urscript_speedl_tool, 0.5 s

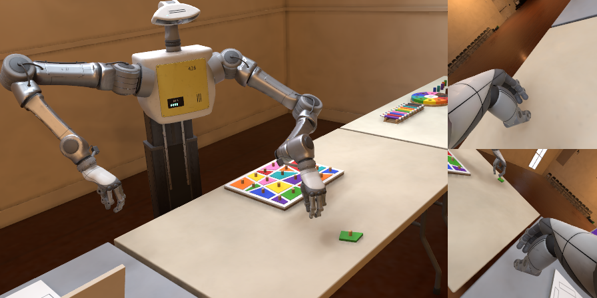R -417 701 1386, 0 100 0, 88 0 -47, 23, tips 15 31 134, 26 70 135, 7 70 135, -11 43 71. L 251 808 1462, 0 100 1, -30 -1 95, 24, tips 15 -31 134, 26 -71 135, 7 -71 135, -11 -43 71. Base. Camera 892, -2 35 93, 100 7 0

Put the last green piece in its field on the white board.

speedl(in_tool([0.000, 0.001, 0.000, 0.00, 0.00, 0.00]), a=5) # right
rq_move(199) # right
set_thumb([0.000, 0.000, 0.000]) # right
set_index([0.000, 0.000, 0.000]) # right
set_middle([0.000, 0.000, 0.000]) # right
set_ring([0.000, 0.000, 0.000]) # right
speedl(in_tool([-0.163, -0.140, 0.030, 0.00, 0.00, 0.00]), a=5) # left
rq_move(196) # left
set_thumb([0.000, 0.000, 0.000]) # left
set_index([0.000, 0.000, 0.000]) # left
set_middle([0.000, 0.000, 0.000]) # left
set_ring([0.000, 0.000, 0.000]) # left
set_base([0.000, 0.000, 0.000])
